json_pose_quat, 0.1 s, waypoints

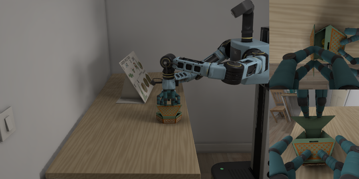R 544 236 68, 10 92 -37, 99 -11 0, 93, tips 19 -55 131, 19 54 131, -19 16 130, -19 -15 131. L 550 326 111, 0 -2 -100, -8 -100 2, 0, tips 19 4 131, 19 -5 130, -19 -4 130, -19 4 130. Base. Camera 691 1773 633, 2 -96 -29, -100 0 -6
{"right": {"position": [0.544, 0.236, 0.068], "rotation": [0.374, -0.617, -0.553, -0.416], "gripper": 0.093, "thumb": [0.019, -0.055, 0.131], "index": [0.019, 0.054, 0.131], "middle": [-0.019, 0.016, 0.130], "ring": [-0.019, -0.015, 0.131]}, "left": {"position": [0.550, 0.326, 0.111], "rotation": [0.010, 0.999, -0.038, 0.002], "gripper": 0.000, "thumb": [0.019, 0.004, 0.131], "index": [0.019, -0.005, 0.130], "middle": [-0.019, -0.004, 0.130], "ring": [-0.019, 0.004, 0.130]}, "base": [0.000, 0.000, 0.000]}

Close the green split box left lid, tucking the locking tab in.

{"right": {"position": [0.544, 0.235, 0.067], "rotation": [0.375, -0.618, -0.553, -0.415], "middle": [-0.019, 0.016, 0.131], "ring": [-0.019, -0.016, 0.132]}, "left": {"position": [0.548, 0.300, 0.098], "rotation": [-0.026, 0.999, -0.038, 0.001], "thumb": [0.019, -0.001, 0.128], "index": [0.019, 0.003, 0.127], "middle": [-0.019, 0.002, 0.127], "ring": [-0.019, -0.002, 0.127]}, "base": [0.000, -0.001, 0.001]}
